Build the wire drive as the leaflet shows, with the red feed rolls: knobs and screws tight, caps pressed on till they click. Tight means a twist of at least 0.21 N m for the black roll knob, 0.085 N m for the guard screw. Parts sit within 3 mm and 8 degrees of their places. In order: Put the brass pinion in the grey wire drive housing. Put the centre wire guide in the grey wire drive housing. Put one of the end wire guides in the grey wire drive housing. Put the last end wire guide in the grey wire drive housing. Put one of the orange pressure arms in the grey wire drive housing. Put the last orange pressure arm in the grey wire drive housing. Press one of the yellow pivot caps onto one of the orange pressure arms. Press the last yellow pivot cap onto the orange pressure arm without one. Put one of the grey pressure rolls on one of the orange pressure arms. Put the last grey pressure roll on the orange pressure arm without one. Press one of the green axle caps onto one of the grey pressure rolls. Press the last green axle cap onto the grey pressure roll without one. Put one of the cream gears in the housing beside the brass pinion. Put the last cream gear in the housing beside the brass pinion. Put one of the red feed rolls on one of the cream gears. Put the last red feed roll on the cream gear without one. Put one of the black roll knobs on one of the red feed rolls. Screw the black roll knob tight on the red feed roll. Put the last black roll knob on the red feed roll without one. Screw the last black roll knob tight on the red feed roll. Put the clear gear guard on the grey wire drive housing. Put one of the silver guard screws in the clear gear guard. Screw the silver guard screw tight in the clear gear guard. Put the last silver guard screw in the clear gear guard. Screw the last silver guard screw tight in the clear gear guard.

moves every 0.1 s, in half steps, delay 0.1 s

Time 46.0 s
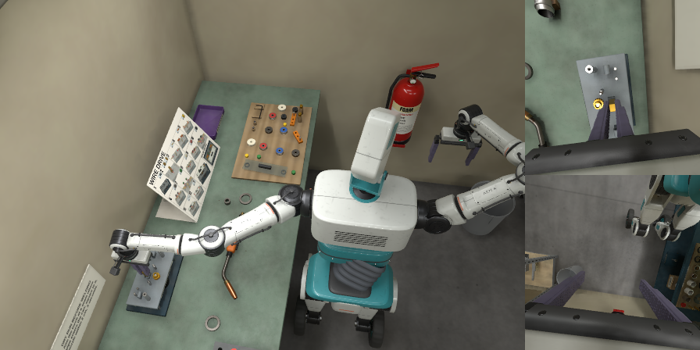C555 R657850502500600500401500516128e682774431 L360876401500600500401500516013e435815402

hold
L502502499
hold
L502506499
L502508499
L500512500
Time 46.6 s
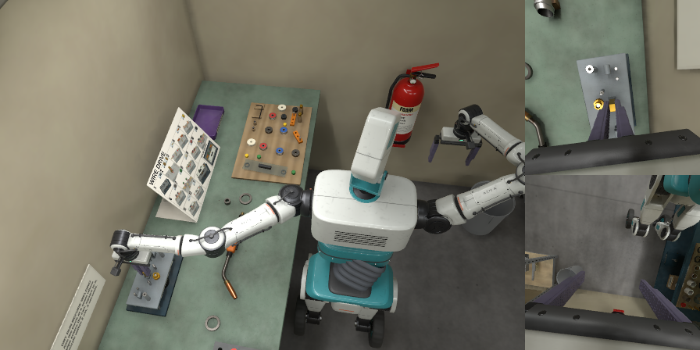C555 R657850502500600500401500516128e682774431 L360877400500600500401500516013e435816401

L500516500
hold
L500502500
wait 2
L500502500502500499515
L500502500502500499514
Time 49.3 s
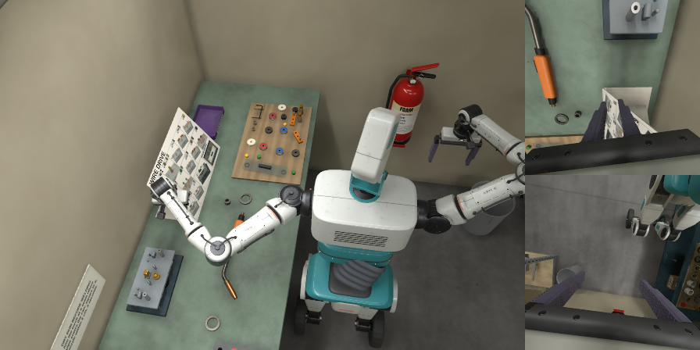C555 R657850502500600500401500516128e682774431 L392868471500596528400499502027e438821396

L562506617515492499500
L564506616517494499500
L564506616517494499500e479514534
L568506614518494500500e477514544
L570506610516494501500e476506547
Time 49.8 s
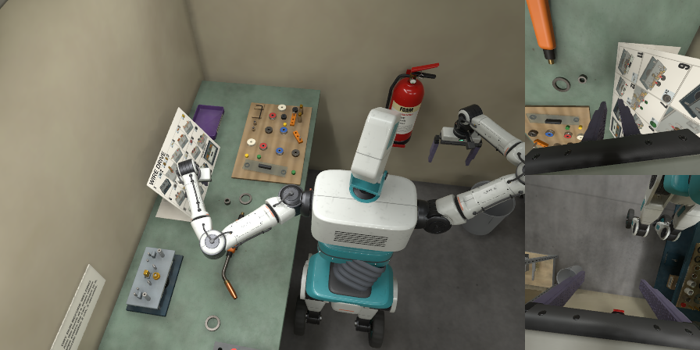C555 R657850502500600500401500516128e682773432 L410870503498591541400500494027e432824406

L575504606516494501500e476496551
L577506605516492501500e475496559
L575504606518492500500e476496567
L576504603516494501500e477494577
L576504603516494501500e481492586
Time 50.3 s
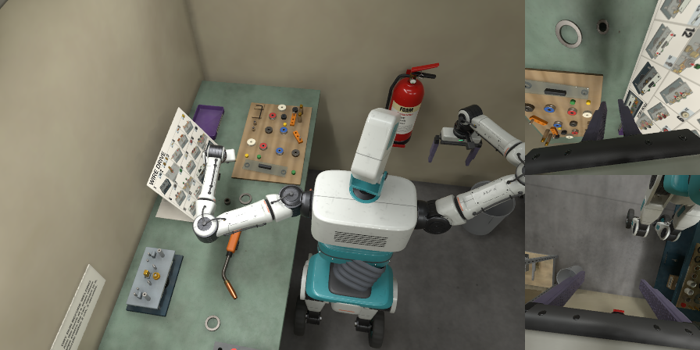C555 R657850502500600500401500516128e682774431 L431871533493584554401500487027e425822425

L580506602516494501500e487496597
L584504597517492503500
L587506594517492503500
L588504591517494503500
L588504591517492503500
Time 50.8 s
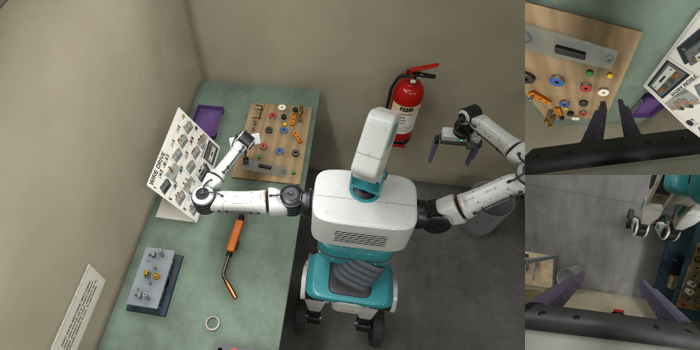C555 R657850502500600500401500516128e682774431 L454873560487575565402500481027e424820455

L590506590517492503500
L591504589515492504500
L591504585516492506500
L596504580518492505500e572504614
L600504574518492505500e584506606
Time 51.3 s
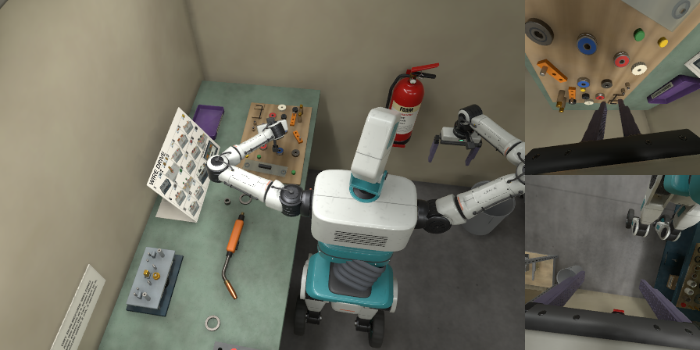C555 R657850502500600500401500516128e682774431 L483875586479563575404500472027e439821489

L602500571516494506500
L604504570513494505500
L602504569515492504500
L597506564516492506500
L579508553513494505500e598516544
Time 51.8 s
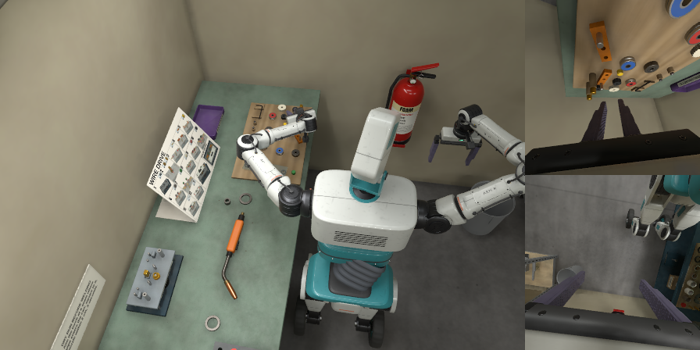C555 R657850502500600500401500516128e682774431 L509875604471552580406500466027e469827513

L550518536508498503500
L521524530
L498526532503500501500
L489518528
L493508512
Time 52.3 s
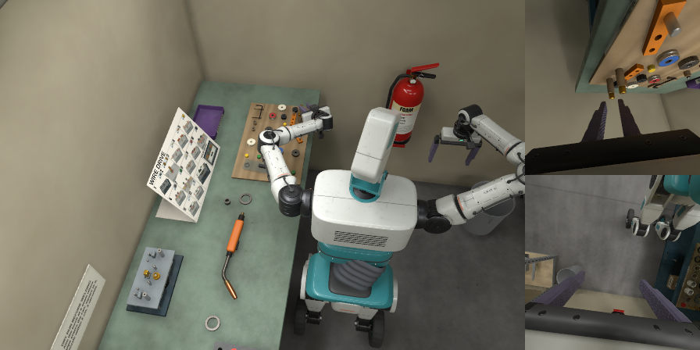C555 R657850502500600500401500516128e682774431 L518881614468547583407500464027e480831516

hold
hold
L495512513
L491522527
L490520529
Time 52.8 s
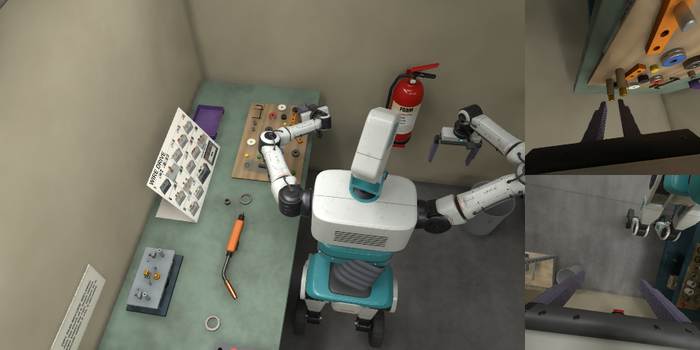C555 R657850501500600500401500516128e682774431 L517883617468547583407500464027e482833516

L492512524
L495508513
hold
hold
hold
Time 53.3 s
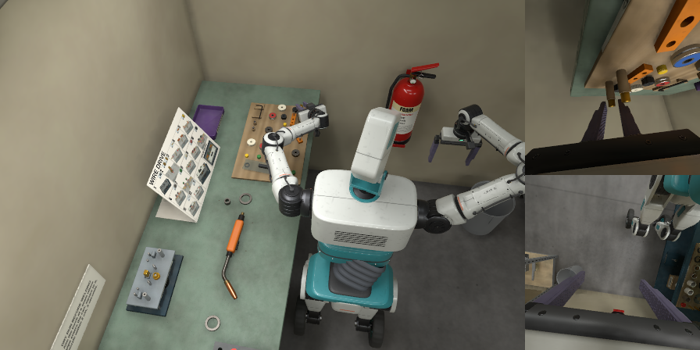C555 R657850502500600500401500516128e682774431 L515885622468546583407500464027e483834517

L500500500500500500473
hold
hold
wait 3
L500496500
L500480500
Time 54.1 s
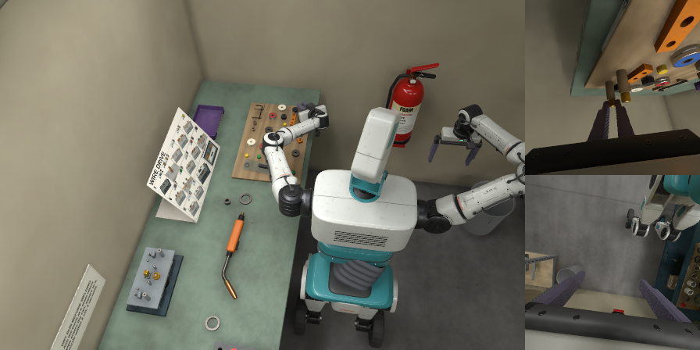C555 R657850502500600500401500516128e682774431 L515885622468546583407500464015e483834517

L500458500
L500434500e487462502
L498420501e491456504
L500432500e495466503
L500454500
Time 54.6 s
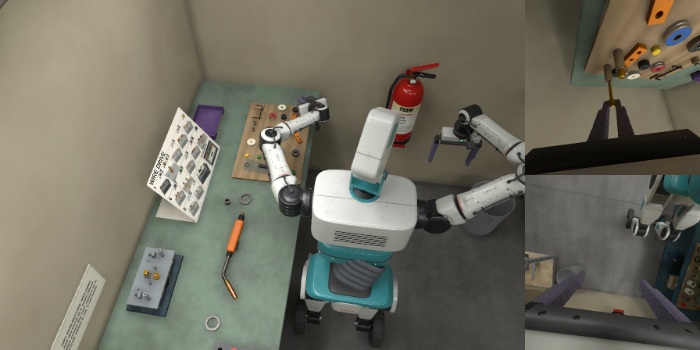C555 R657850502500600500401500516128e682774431 L515870622469546583407500464015e481825517

L498478501
hold
L500500500
hold
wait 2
B498500500
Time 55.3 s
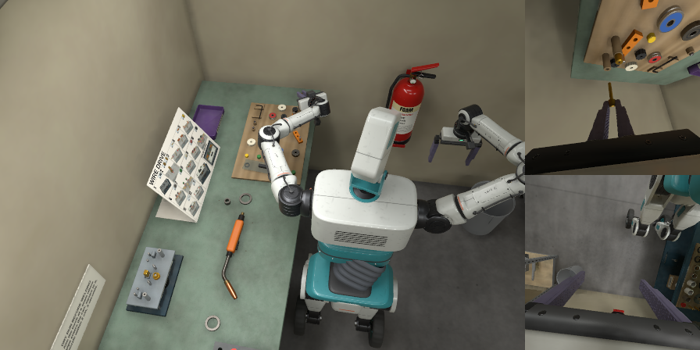C555 R657850502500600500401500516128e682774431 L515866622468546583407500464015e480824517

B490500500
B479500500
L500494496500500500500 B468500500
B459500500
B451500500
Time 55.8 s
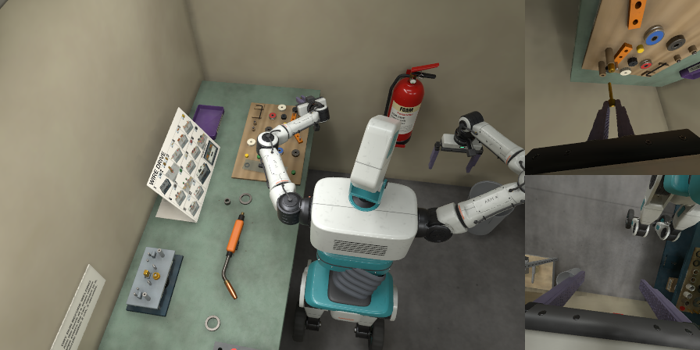C555 R654850488500600500401500516128e680774418 L513866608468547582407500464015e478824504

B444500499
B439500499
B437500500
L500500500 B436500500
B437500500
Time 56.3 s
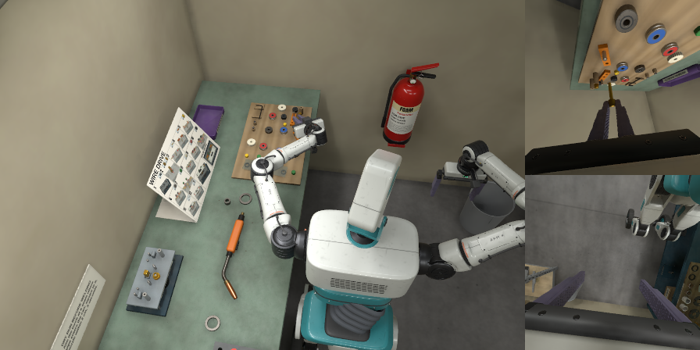C555 R649850455500600500401500516128e675774384 L508866575468547583407500464015e473824470

B440500500
B445500500
B451500499
B459500499
B469500500
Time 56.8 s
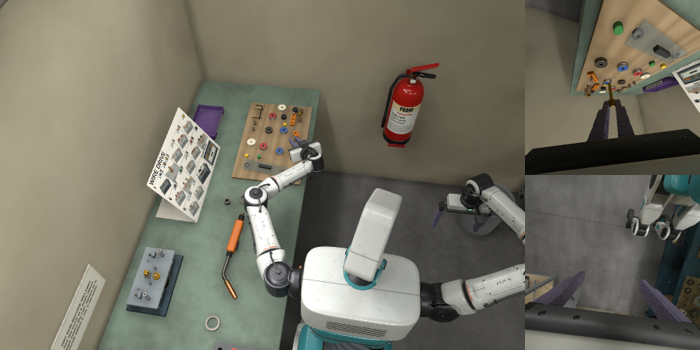C555 R645850425500600500401500516128e670774355 L504865545469547583407500464015e468824441

B479500500
B490500500
hold
hold
hold
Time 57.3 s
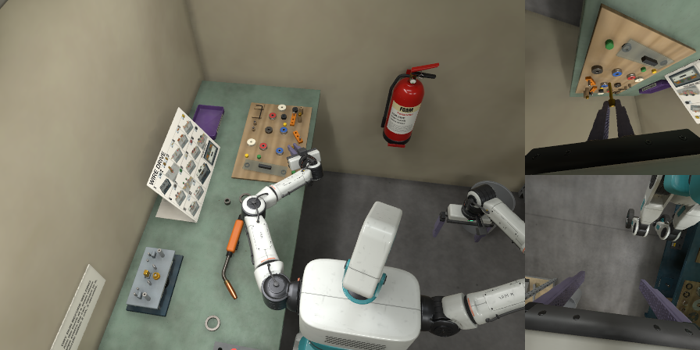C555 R644850420500600500401500516128e669774350 L503866540469547583407500464015e467824436

hold
hold
hold
L478500482497494499500
L452500461494488496500
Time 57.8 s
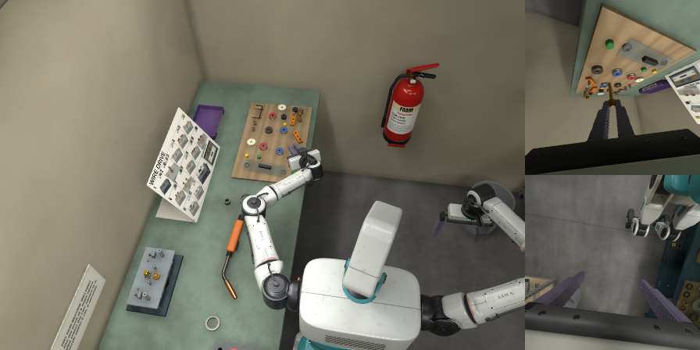C555 R644850420500600500401500516128e669774350 L501866539467547582407500463015e466824435

L425502441490482494500
L404504424489476490500e429490472
L396504417487472491500e425486465
L394502413485472492500e428486461
L394504413485472492500
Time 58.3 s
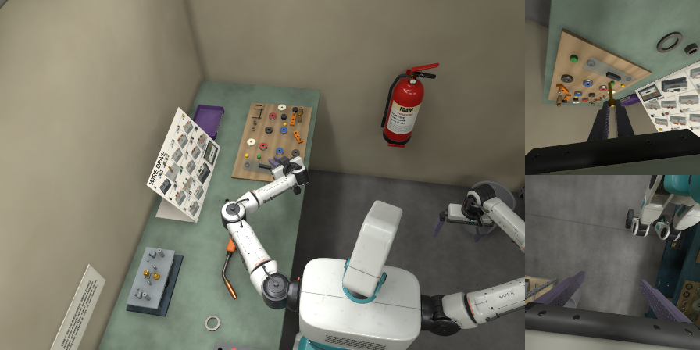C555 R644851420500600500401500516128e669774350 L473867516454560566419502442015e446821426

L396504413486472489500
L395502411486472489500
L395502411485472492500
L401502405487470491500e443490441
L408504400487468486500e446490433
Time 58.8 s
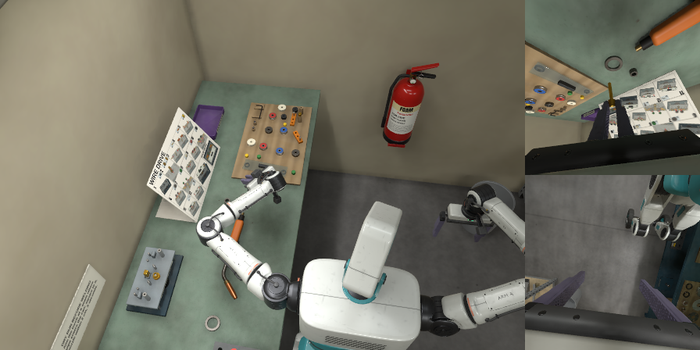C555 R644850420500600500401500516128e669774349 L447867493447571547435502424015e428820410

L416502394488468484500e447496428
L424504388490466483500e453498421
L427502386490466483500e456498417
L428502386490466483500e461498410
L427502384490466480500
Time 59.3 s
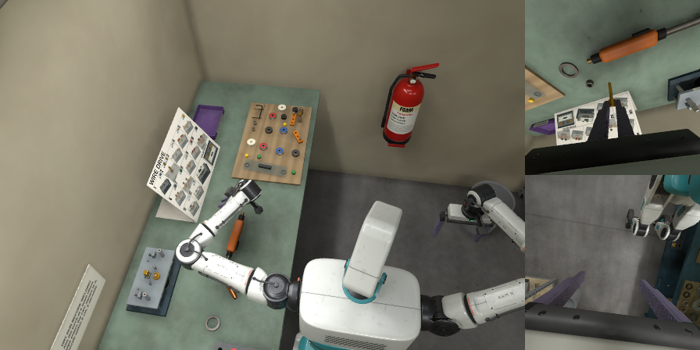C555 R644850420500600500401500516128e669774349 L424868459450584522464503407015e415819387

L428502384490464480500
L435502383492462479500
L439502383494462478500e487506400
L445502382497458475500e499510392
L451502379500454471500e504502389
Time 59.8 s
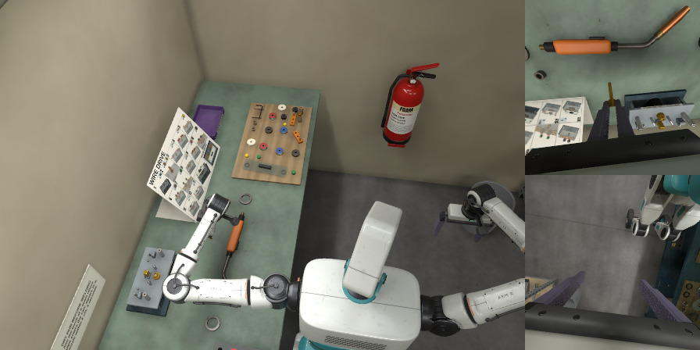C555 R644850420500600500401500516128e669774349 L407869426466594502502503400015e410820357

Re501498502 L455502379502454472500e515478384
L454502382502454472500e528454387
L452496390505452473500e535458397
L450494400511448472500
L447498408515446471500
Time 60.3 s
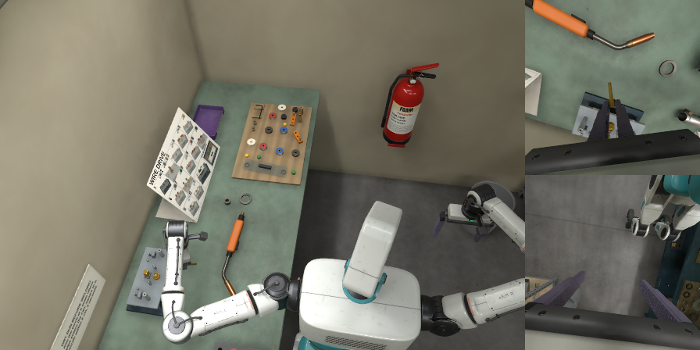C555 R644850420500600500401500516128e669774349 L394868396494600499549502413015e418813327

L445500413517444472500
L439498420519444475500
L431496426522444476500e518528469
L416496432526444481500e510530480
L401498437529444486500
